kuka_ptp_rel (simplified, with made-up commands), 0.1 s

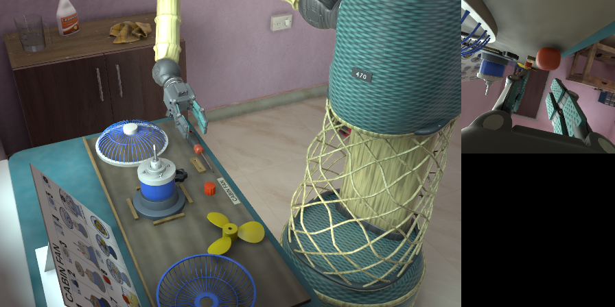R joints 155 69 -15 126 37 -36 31, 544 -309 75, 39 88 -26, -92 40 0, 44. Torso joints 555. Camera 1384 551 864, -61 -53 -59, -66 75 2

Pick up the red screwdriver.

PTP_REL {A1 -1.34, A2 0.72, A3 1.12, A4 -0.37, A5 -0.17, A6 0.42, A7 -0.19}
